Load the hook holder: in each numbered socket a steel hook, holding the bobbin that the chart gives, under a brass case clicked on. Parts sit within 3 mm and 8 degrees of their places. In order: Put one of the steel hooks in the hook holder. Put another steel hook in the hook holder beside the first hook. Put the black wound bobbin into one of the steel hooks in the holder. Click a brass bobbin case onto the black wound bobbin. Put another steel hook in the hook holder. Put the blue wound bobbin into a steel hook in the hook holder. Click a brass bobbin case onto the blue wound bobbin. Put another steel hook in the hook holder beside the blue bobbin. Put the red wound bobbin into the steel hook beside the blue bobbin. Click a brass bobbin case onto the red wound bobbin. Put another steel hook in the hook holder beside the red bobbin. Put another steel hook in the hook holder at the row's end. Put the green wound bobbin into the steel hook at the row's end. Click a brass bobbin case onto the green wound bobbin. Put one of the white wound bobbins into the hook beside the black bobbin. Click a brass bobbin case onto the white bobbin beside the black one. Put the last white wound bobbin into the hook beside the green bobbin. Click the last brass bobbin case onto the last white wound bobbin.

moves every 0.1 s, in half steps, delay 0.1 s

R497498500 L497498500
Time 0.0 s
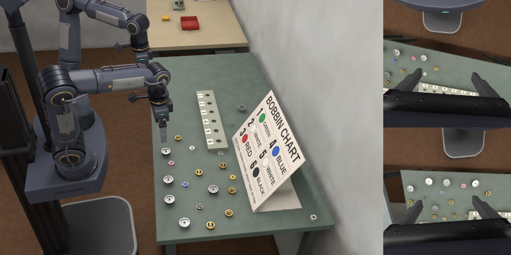C540 R473717505500600500477500597110e408642465 L450708578500600500477500597110e380641613

R497494500 L497494500
R497480500e500482500 L497480500e500482500
R499462501e500464500 L497462500e500464500
R499448501e500452500 L497448500e500452500
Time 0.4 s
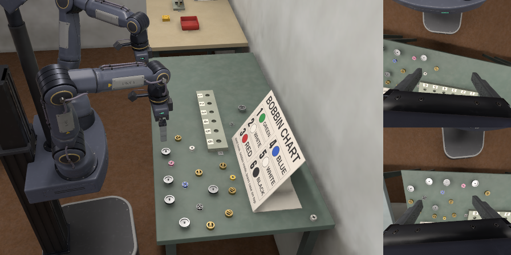C540 R473713505500600500477500597110e407638465 L450704578500600500477500597110e380637613

R497448500e500456500 L497448500e500456500
R497450500e500456500 L499450501e500456500
R497454500e500456500 L499454501e500456500
R497466500e503456500 L499466501e503456500
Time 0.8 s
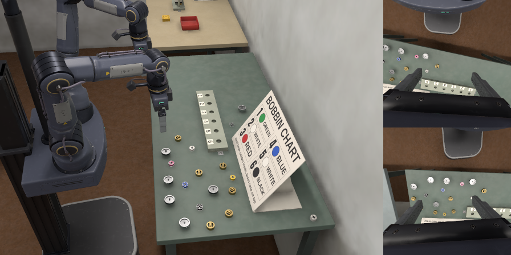C540 R473702505500600500477500597110e407629465 L450693578500600500477500597110e380628613

R499482499e504470502 L499482499e503470500
hold
L497500500
hold
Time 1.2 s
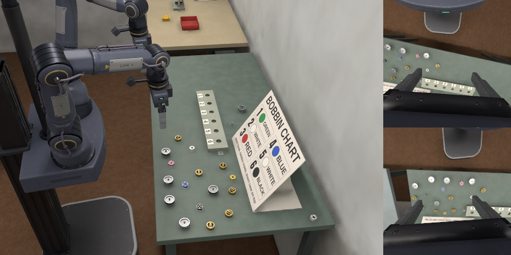C540 R473701505500600500477500597110e408625465 L450692578500600500477500597110e381624613

hold
hold
B502504494
B507511483
B513519470
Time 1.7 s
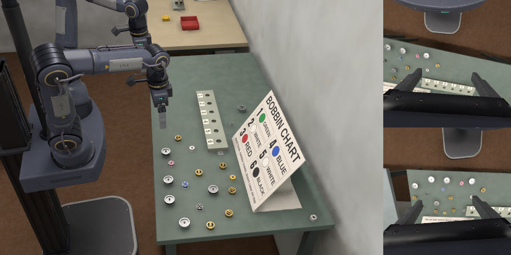C540 R473701504500600500478500598110e407625466 L451692578500600500478500598110e383624615

B519527457
B524535445
B528541435
B532545428
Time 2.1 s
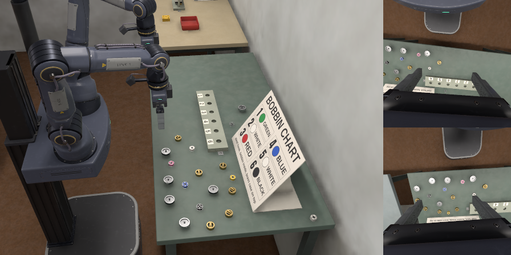C540 R473701504500600500493500600110e402625476 L463692580500600500493500600110e400624626

B535548421
B536549420
B536550419
B535549421
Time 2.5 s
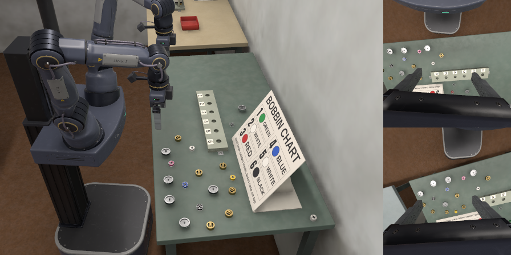C540 R474701504500600500513500599110e398625491 L479692580500600500513500599110e430624638

B533546425
B530542432
B526537441
B521530452
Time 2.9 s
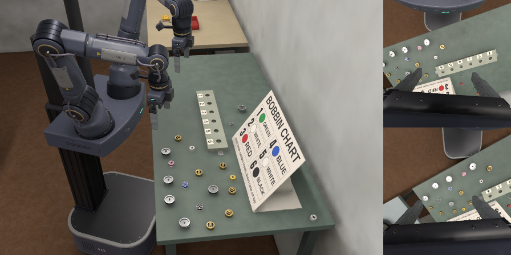C540 R474701503500600500533500594110e397625505 L495692577500600500533500595110e457624643

B515522465
B509514478
hold
hold
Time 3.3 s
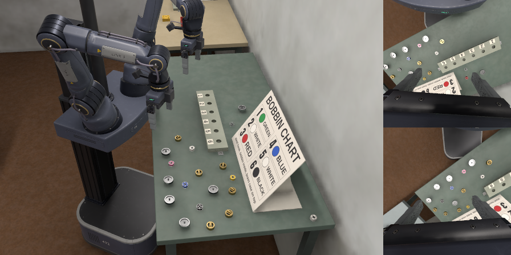C540 R474701502500600500541500591110e398625511 L501692574500600500541500591110e467624644

hold
hold
hold
hold
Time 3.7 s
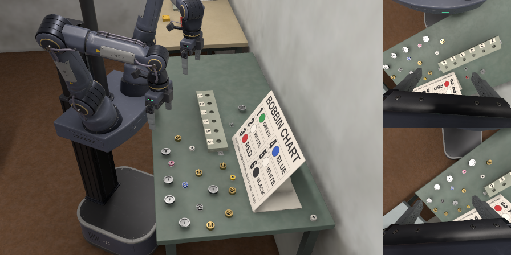C540 R474701502500600500541500591110e398625510 L501692574500600500541500591110e467624644

hold
R503516489500502500500 L504502523
R510538475 L510506547
R515562460500504500500 L520508573
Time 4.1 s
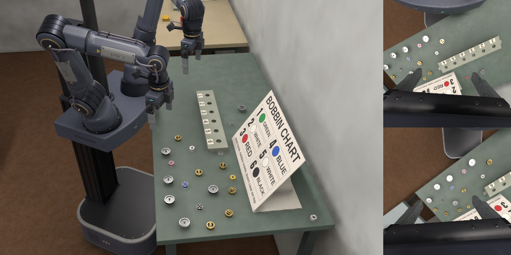C540 R475703501500600500542500591110e400626509 L502692577500600500541500591110e465624647

R518572451500506500460 L523510589
R519584443500506500460 L527512602
R522588440499506499460 L528512606
R524594436499506499500 L530514612
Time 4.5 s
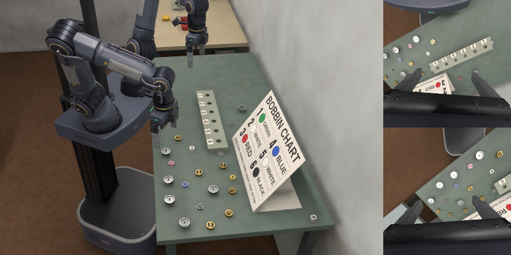C540 R479719490499600501545500589106e411629503 L507695595500600500541500591110e457625656

R526592436499506499460 L530514612
R524592436499506499472 L528514612
R524592436499506499500 L528512609
R524592436499506499500 L528512609
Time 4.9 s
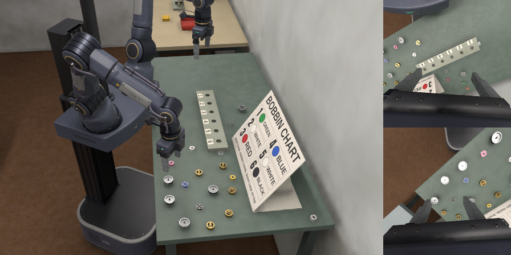C540 R484738477499600501549500587060e424637494 L513698618500600500541501591110e449626662

R525590438 L529512611
R525592438499504499500 L530514612
R525590438499506499500 L530514612
R522586440499506499500 L530514612
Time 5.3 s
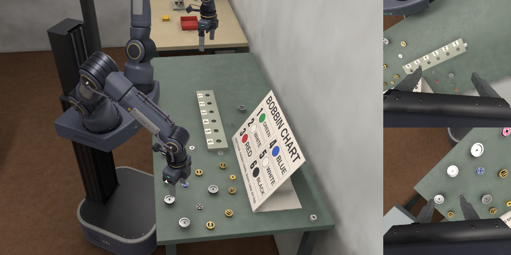C540 R489758464500600500552500586056e435650485 L520701640500600499541501591110e446625662

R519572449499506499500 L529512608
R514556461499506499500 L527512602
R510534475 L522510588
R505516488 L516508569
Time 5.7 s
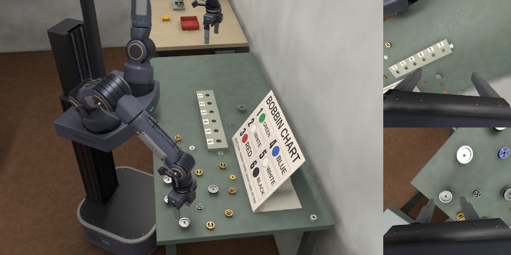C540 R493772454500600500555500583056e441661480 L526704664500600500541501591110e451625660

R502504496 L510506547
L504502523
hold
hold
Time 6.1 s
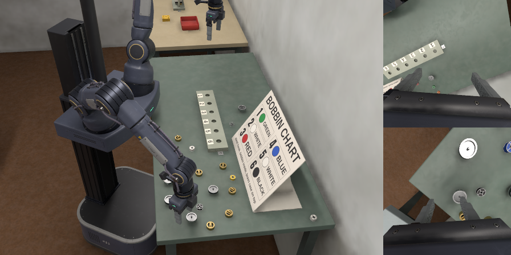C540 R494773453500600500555500583056e442661480 L528705670500600500541500591110e453625659

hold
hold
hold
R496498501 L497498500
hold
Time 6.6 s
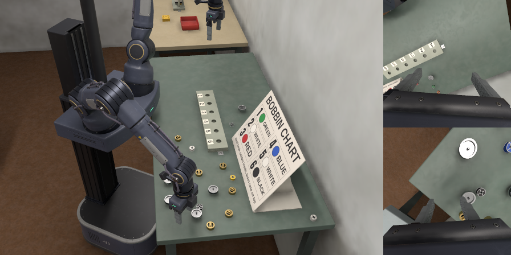C540 R493773453500600500555500583056e442661480 L528704670500600500541500591110e453625659

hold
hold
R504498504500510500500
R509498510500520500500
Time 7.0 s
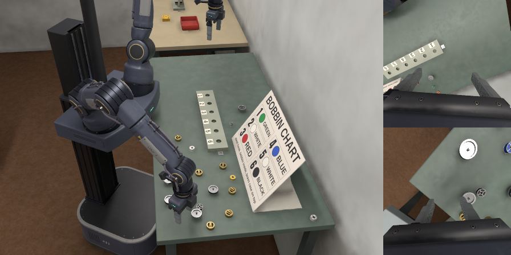C540 R494773454500600500557500582056e442661480 L528704670500600500541500591110e453625659

R516498515500528500500
R519498518500534500500
R521498521500538500500
R523500523500538500500
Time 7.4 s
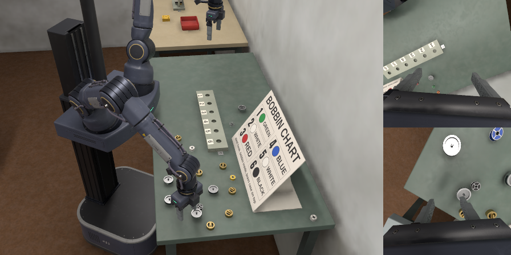C540 R498773457500600500575500567056e446661483 L528704670500600500541500591110e453625659

R523500523500536500500
R523498523500538500500e519504512
R521498521500538500500e518504514
R519500518500536500500
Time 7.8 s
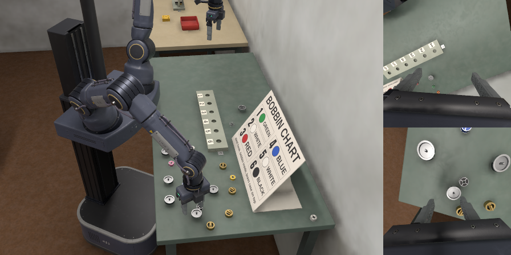C540 R503773461500600500590500544056e450661486 L528704670500600500541500591110e453625659

R515500514500530500500
R508498509500524500500
R503498503500514500500
hold
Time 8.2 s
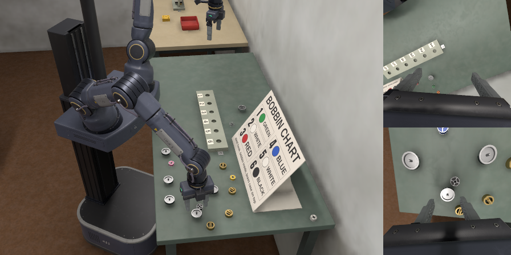C540 R505773463499600500596501528056e453662489 L528704670500600500541500591110e453625659

hold
hold
R499518501
R499538501499500499500
R499548501
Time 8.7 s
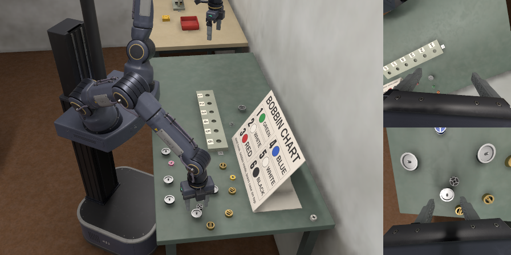C540 R505775464499600500596501528056e454664488 L528704670500600500541500591110e453625659

R499542501
R499530501
R497518500
hold
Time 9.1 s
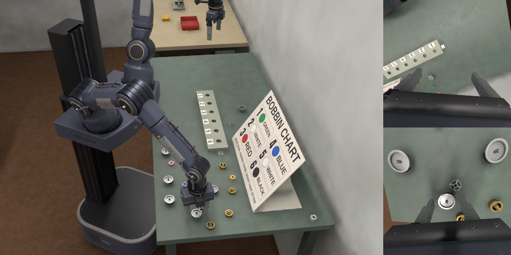C540 R505783464500600500596500528056e456668487 L528704670500600500541500591110e453625659

hold
hold
R499498501501500499460
R499498501501500499460
